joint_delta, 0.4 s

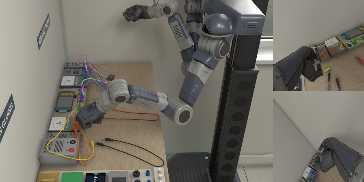R joints -79 40 51 141 -66 -78 72, 434 -194 332, 89 19 -42, 21 -98 0, 10, tips 18 29 107, 18 65 108, 7 43 74, -10 40 66, -21 39 59. L joints 37 40 -12 80 33 -87 -10, 571 357 114, 2 -26 -97, -100 -4 -1, 7, tips 17 -32 106, 18 -62 108, 6 -44 74, -10 -40 66, -22 -39 60. Torso joints 615. Base. Camera 432 1468 999, -3 -83 -55, -100 3 1

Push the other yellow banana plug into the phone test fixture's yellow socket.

R501500501500501500499500t500500500i500500500m500500500l500500499 L545479582378603536465501t500500500i500500499m500500500r500500499l500500500 B500500500
